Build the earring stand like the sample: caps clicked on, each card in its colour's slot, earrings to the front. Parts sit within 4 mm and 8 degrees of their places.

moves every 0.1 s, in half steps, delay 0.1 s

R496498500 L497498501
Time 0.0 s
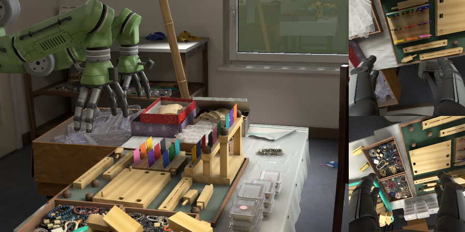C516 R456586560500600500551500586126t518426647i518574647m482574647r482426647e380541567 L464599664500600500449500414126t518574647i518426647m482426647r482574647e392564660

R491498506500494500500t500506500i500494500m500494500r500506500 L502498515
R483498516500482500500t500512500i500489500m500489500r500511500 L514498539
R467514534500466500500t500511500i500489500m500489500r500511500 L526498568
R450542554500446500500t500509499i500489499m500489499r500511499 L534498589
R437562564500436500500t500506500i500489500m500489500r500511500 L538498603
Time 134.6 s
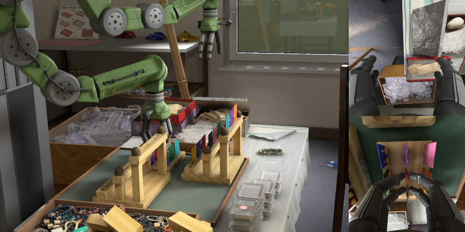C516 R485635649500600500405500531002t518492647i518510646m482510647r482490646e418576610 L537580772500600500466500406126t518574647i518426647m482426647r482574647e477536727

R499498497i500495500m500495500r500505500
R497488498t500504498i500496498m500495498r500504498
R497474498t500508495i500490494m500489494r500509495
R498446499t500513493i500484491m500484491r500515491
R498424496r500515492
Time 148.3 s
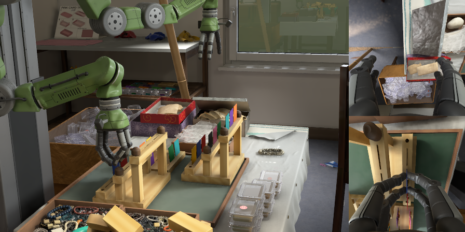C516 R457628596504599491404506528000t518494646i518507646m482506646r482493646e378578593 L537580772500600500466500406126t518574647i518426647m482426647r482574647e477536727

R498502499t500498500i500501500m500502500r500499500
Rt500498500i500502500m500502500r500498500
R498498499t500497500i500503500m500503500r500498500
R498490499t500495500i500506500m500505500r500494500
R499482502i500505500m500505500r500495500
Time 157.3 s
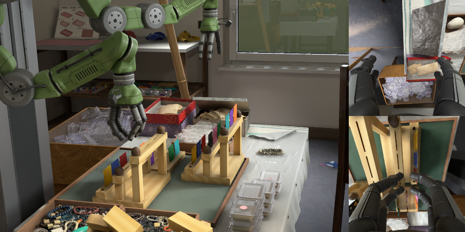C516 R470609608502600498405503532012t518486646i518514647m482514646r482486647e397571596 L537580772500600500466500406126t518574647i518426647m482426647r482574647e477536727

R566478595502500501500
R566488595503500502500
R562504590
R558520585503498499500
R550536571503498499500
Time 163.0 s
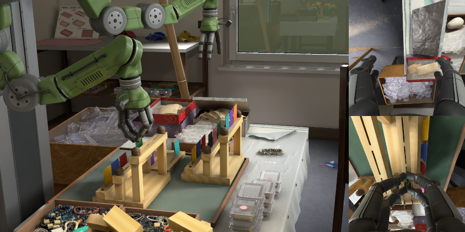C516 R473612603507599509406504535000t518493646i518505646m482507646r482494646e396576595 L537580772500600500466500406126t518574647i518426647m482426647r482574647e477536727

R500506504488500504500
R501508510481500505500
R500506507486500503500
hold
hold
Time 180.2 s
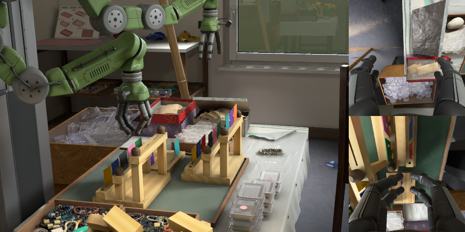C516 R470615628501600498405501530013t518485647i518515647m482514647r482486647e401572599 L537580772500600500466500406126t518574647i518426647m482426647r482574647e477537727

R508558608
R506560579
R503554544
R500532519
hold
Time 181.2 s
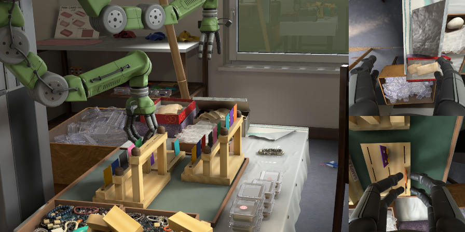C516 R472632653500600500405500531011t518487647i518514647m482513647r482487647e409576607 L537580772500600500466500406126t518574647i518426647m482426647r482574647e477537727

R504518498t500505500i500495500m500495500r500505500
R507504497t500505500i500495500m500495500r500506500
R504498498t500505500i500495500m500495500
R499496497t500501500i500498499m500497499r500503499
R498488499t500505497i500491495m500491495r500509495
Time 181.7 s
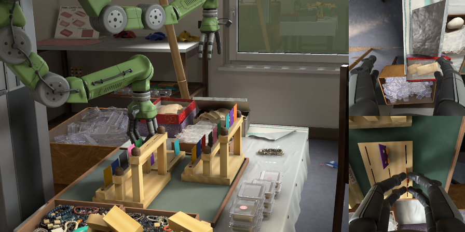C516 R473635652500600500405500532000t518493647i518508647m482508647r482493647e410576608 L537580772500600500466500406126t518574647i518426647m482426647r482574647e477537727

R499476497t500509495i500486492m500485492r500515492
R501458484t500511494i500485492m500484491r500516491
R503442469503500499500i500486493
R509426447504500498500t500509495r500515492
R515418427504500498500
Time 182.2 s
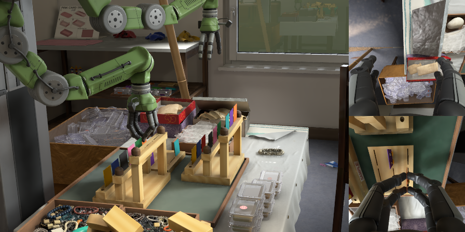C516 R474624648501600502405500531000t518494646i518507646m482506646r482494646e409574605 L537580772500600500466500406126t518574647i518426647m482426647r482574647e477537727

R516416416504500498500m500485493
R517420412504500498500
R516424409505500496500
R518428406503500495500
R520432402502498497500
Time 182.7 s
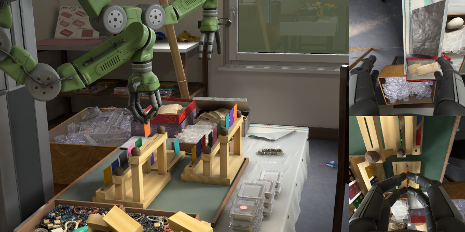C516 R479602625504600507405502532000t518494646i518506646m482507646r482494646e407567599 L537580772500600500466500406126t518574647i518426647m482426647r482574647e477537727

R519440401504498498500
R515460411504500498500
R513486426502500497500
R510512450
R504528474
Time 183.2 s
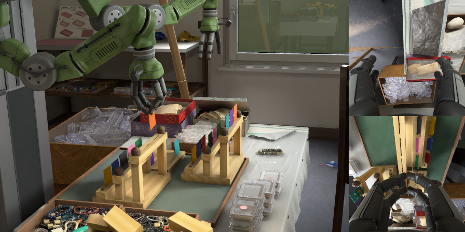C516 R484592603507599511405503531000t518494646i518506646m482507646r482494646e409561595 L537580772500600500466500406126t518574647i518426647m482426647r482574647e477537727

R499522490
hold
hold
R497500501501500498500
hold
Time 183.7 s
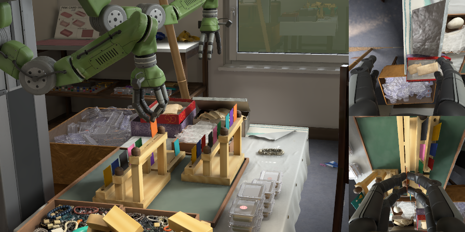C516 R485596600507599510405504531000t518494646i518506646m482507646r482494646e409564594 L537580772500600500466500406126t518574647i518426647m482426647r482574647e477537727

hold
R501498498497500501500
R504498498
R502498497498498499500
R499502497e497492501 Le502502501
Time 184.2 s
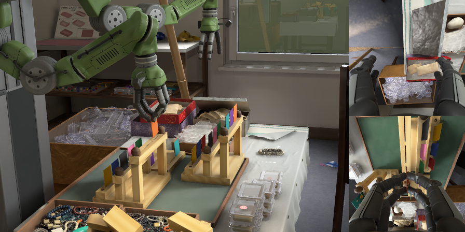C516 R486596600508599509405504531000t518494646i518506646m482507646r482494646e410564594 L537580772500600500466500406126t518574647i518426647m482426647r482574647e477537727

R497504498
R497506498
R496508495497502501500
R498506496494502501500
R500506504486500503500
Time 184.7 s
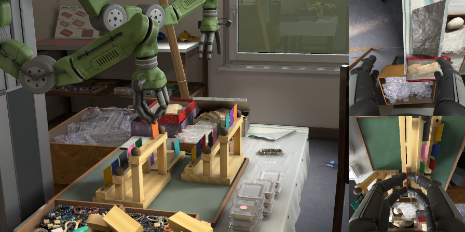C516 R486598599508599508405505530000t518494646i518506646m482507646r482494646e409563595 L537580772500600500466500406126t518574647i518426647m482426647r482574647e477537727

R503506511480500506500
R502504508485500505500
hold
hold
hold
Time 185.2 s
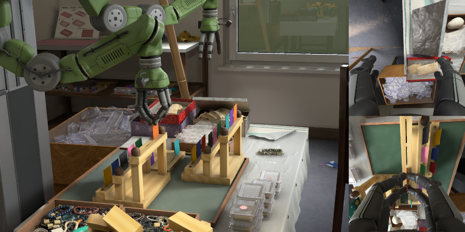C516 R486599601504600497405504530000t518494646i518506646m482507646r482494646e411562596 L537580772500600500466500406126t518574647i518426647m482426647r482574647e477537727

hold
hold
R497504501t500508496i500489495m500488494r500512494
R496510502t500503499i500496498m500495498r500505498
Rt500499500i500501500m500501500r500499500
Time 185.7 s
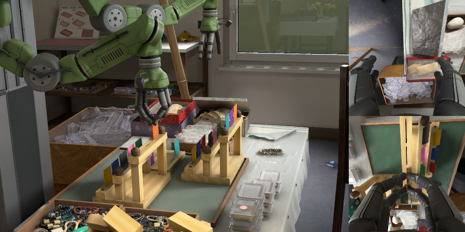C516 R486600601504600497405504530000t518494646i518506646m482507646r482494646e411563596 L537580772500600500466500406126t518574647i518426647m482426647r482574647e477537727

Rt500499500i500501500m500501500r500499500
Rt500498500i500501500m500502500r500498500
Rt500498500i500502500m500502500r500498500
R498492499t500495500i500505500m500505500r500494500
R498482499i500505500
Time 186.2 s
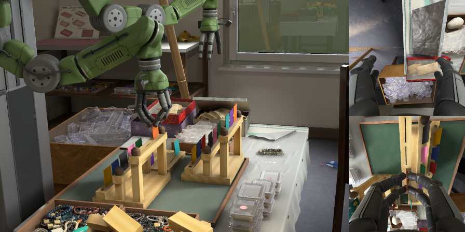C516 R486600601504600497405505530004t518490646i518510646m482510646r482490646e411562596 L537580772500600500466500406126t518574647i518426647m482426647r482574647e477537727

R496462502t500496500m500504500
R495446509
R493452519r500499500
R491470534502500501500
R488500549
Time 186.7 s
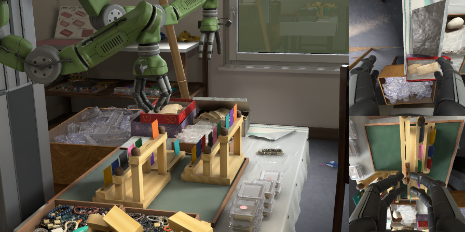C516 R485590606504600498405504530011t518486646i518514646m482514646r482486646e411556597 L537580772500600500466500406126t518574647i518426647m482426647r482574647e477537727

R487528560501502503500
R484554568502502504500
R484576572i500501500
R483590569503500502500
R483594565503500502500
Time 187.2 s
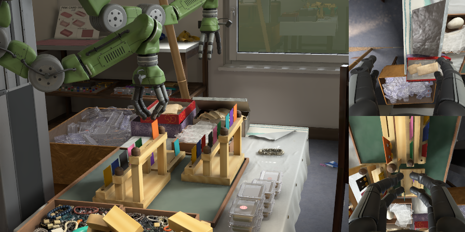C516 R482606624501600498405501531012t518486646i518514646m482514646r482486646e411566601 L537580772500600500466500406126t518574647i518426647m482426647r482574647e477537727

R486598557
R488600547503502499500
R491584530
R494562513503500499500
R496534502
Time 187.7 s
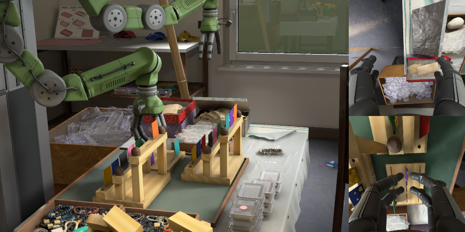C516 R479628635500600499405500532012t518486646i518514646m482514646r482486646e410575603 L537580772500600500466500406126t518574647i518426647m482426647r482574647e477537727

R498510499
hold
hold
R498514499t500501500i500498500m500498500r500502500
R500526500t500504500i500496500m500496500r500505500
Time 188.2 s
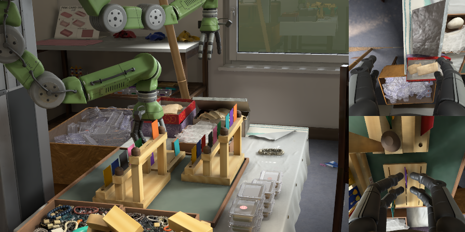C516 R479632635500600500405500531012t518486646i518514646m482514646r482486646e409576603 L537580772500600500466500406126t518574647i518426647m482426647r482574647e477537727

R504520498m500496500
R507504497t500504500i500496500m500496500r500505500
R504498498t500504500i500496500m500495500r500505500
R499496497i500496500r500505500
R497486498t500504500i500496500m500495500r500504500
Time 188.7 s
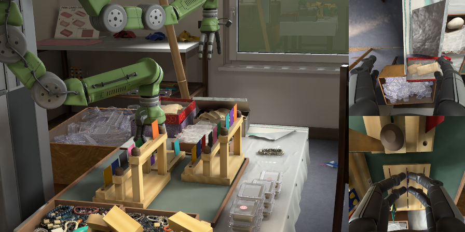C516 R481635635500600500405500531001t518492646i518509646m482509647r482492647e410576603 L537580772500600500466500406126t518574647i518426647m482426647r482574647e477537727

R497468498t500504501i500496501m500500499r500501500
R498432499t500502499i500496498m500495497r500505497
R500400500t500506497i500490495m500489495r500512494
R499394497t501510494i500484491m500482492r500517491
R504402493
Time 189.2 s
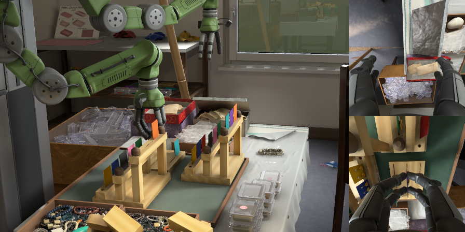C516 R481618635501600500405501531000t518494646i518507646m482507646r482494646e411573603 L537580772500600500466500406126t518574647i518426647m482426647r482574647e477537727

R515414483
R530424471502500501500t500509495m500485493
R543432456
R555438442501500498500
R562442426502500497500
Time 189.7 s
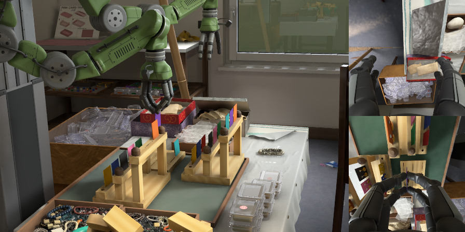C516 R491595625501600502405500531000t518494646i518506646m482506646r482494646e421560603 L537580772500600500466500406126t518574647i518426647m482426647r482574647e477537727

R564446415502500497500
R553456410505500496500
R538466411503500495500
R514474417503500495500
R491480424503500495500
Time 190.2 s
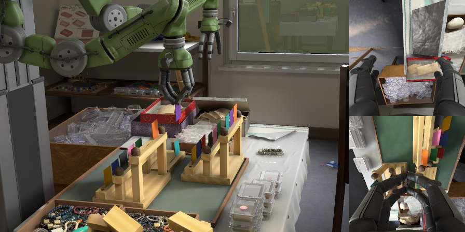C516 R503585602504600506405502531000t518494646i518506646m482506646r482494646e429551596 L537580772500600500466500406126t518574647i518426647m482426647r482574647e477537727

R462490432503500495500
R437496442505500496500
R412506453505500496500
R400514464
R423526481503498499500
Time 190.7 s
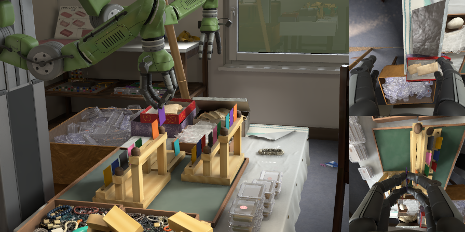C516 R486585588508599510405505532000t518494646i518506646m482506646r482494646e411554592 L537580772500600500466500406126t518574647i518426647m482426647r482574647e477537727

R456538492
R482550496
R497552498
R500534500
Re481464505
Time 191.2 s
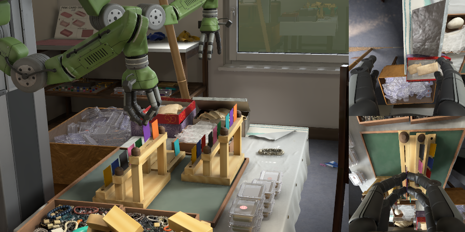C516 R480595587508599511405504531000t518494646i518506646m482506646r482494646e405561592 L537580772500600500466500406126t518574647i518426647m482426647r482574647e477537727

hold
hold
Re483458504
Re483458504
hold
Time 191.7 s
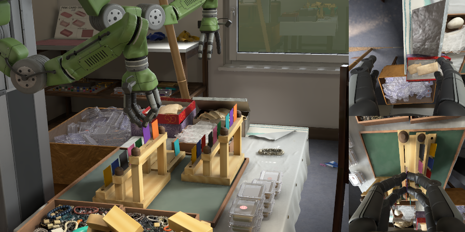C516 R480596587508599511405504531000t518494646i518506646m482506646r482494646e405562592 L537580772500600500466500406126t518574647i518426647m482426647r482574647e477537727

hold
R501500498498500499500
R504500498
R504502498
hold
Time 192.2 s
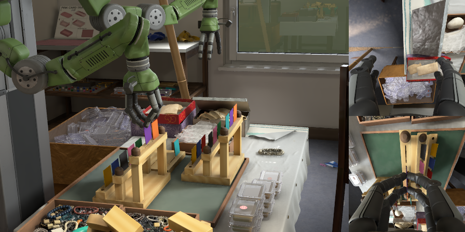C516 R481596586508599510405505531000t518494646i518506646m482506646r482494646e406563592 L537580772500600500466500406126t518574647i518426647m482426647r482574647e477537727

R498504499
R497508498498500499500
R496506495497500501500
R496504495494502501500
R500506504486502503500
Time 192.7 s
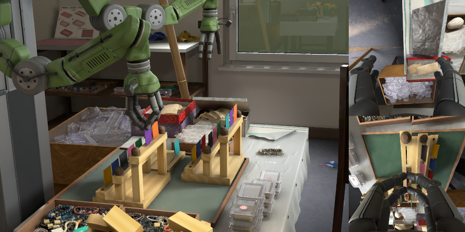C516 R481598586508599507405505531000t518494646i518506646m482506646r482494646e405563592 L537580772500600500466500406126t518574647i518426647m482426647r482574647e477537727

R502510513480500506500
R502506508485500505500
R499500502
hold
hold
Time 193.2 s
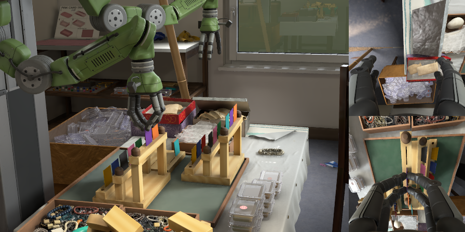C516 R482599587504600497405505531000t518494646i518506646m482506646r482494646e407563594 L537580772500600500466500406126t518574647i518426647m482426647r482574647e477537727

R496506500t500507497i501489495m501489495r501512495
R497510501t500503499i500496499m500496499r500504499
R499506502t500499500i500501500m500501500r500499500
Rt500499500i500501500m500501500r500499500
Rt500498499i500502499m500502499r500498499
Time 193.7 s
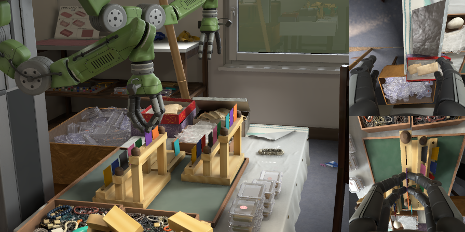C516 R482600588504600498405505531000t518493646i518508646m482508647r482493647e406564594 L537580772500600500466500406126t518574647i518426647m482426647r482574647e477537727

Rt500498500i500502500m500502500r500498500
R497492498t500495500i500505500m500506500r500494500
R497480501
R500458507t500496500i500504500
R502442520
R510452548502500501500t500499501i500502501r500499500
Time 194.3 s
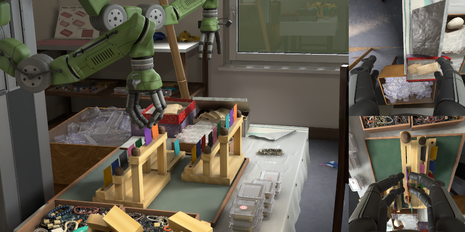C516 R482596588504600498405505531010t518487646i518513646m482514646r482487647e407561594 L537580772500600500466500406126t518574647i518426647m482426647r482574647e477537727

R519476575
R526506596501500503500
R527530608
R526546610502500501500
R525556607
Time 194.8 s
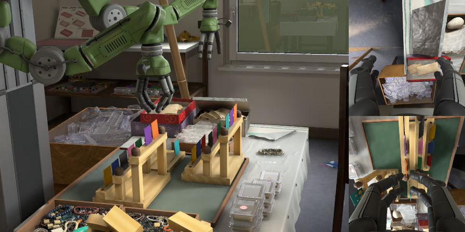C516 R489594613502600498405503531013t518486647i518515647m482514647r482486647e417560601 L537580772500600500466500406126t518574647i518426647m482426647r482574647e477537727

R525564605503500499500
R524568602504500500500
R522570601
R525574597
R524578595503500499500
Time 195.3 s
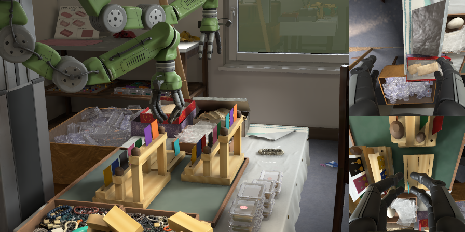C516 R496612641500600498405501531013t518486647i518515647m482514647r482486647e428567612 L537580772500600500466500406126t518574647i518426647m482426647r482574647e477537727

R520580585
R513570562
R507556537504502498500
R502532515
hold
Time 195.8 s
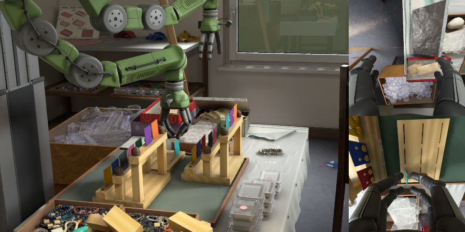C516 R500631659499600499405500532013t518486647i518515647m482514647r482486647e434566620 L537580772500600500466500406126t518574647i518426647m482426647r482574647e477537727

hold
hold
R498514499t500504500i500496500m500497500r500503500
R498526499502498501500t500506500i500494500m500495500r500505500
R502518497t500506500r500505500
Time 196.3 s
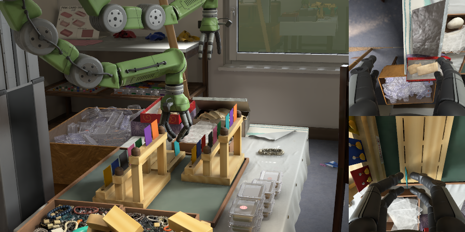C516 R500632659500600500405500532012t518487647i518514647m482514647r482486647e433566620 L537580772500600500466500406126t518574647i518426647m482426647r482574647e477537727

R506504494t500506500i500494500m500495500r500505500
R505498496t500505500i500494500m500495500r500506500
R501496498m500495500
R498486499t500503499i500495498m500497499r500503499
R498474496t500508496i500489494m500491495r500508495
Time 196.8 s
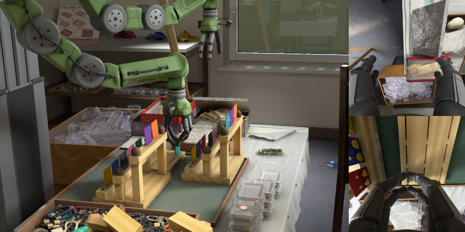C516 R502635658500600500405500531000t518494648i518508648m482508647r482493647e435566620 L537580772500600500466500406126t518574647i518426647m482426647r482574647e477537727

R503462483501500498500t500512493i500483491m500486492r500514492
R508452465t500513493i500482491m500485492r500516492
R515442434501500498500i500482491r500515493
R521438409503500499500
R520438395503500499500t500511494
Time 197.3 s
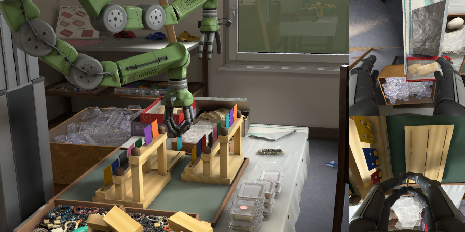C516 R504624651501600501405501531000t518495647i518507647m482507646r482494646e434566615 L537580772500600500466500406126t518574647i518426647m482426647r482574647e477537727

R515440392501500498500
R506440391501500498500
R497440390504500498500
R486442390
R476442391501500498500
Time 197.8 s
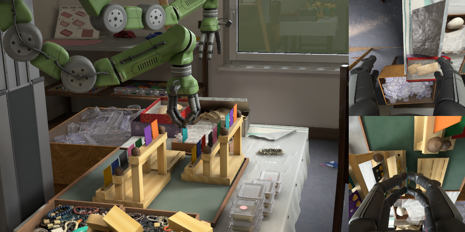C516 R507607622503600505405502531000t518495646i518507647m482507646r482494646e432565603 L537580772500600500466500406126t518574647i518426647m482426647r482574647e477537727

R465444394501500498500
R454446396503500499500
R443450402503500499500
R434452405503500499500
R421456411503500499500
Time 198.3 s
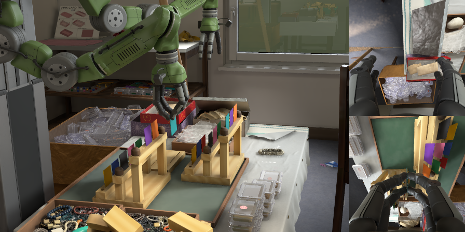C516 R496591592506599509405503531000t518495646i518507647m482507646r482494646e419559591 L537580772500600500466500406126t518574647i518426647m482426647r482574647e477537727

R417462418501500498500
R422476433501500498500
R434494447
R460520470
R484544488
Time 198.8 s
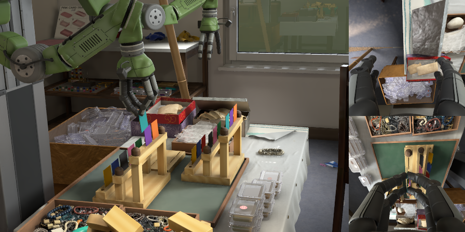C516 R478584575509599510405505532000t518495646i518507647m482507646r482494646e406554590 L536580772500600500466500406126t518574647i518426647m482426647r482574647e477537727

R496554495
R498550499
R496530500
hold
R497498498501500498500
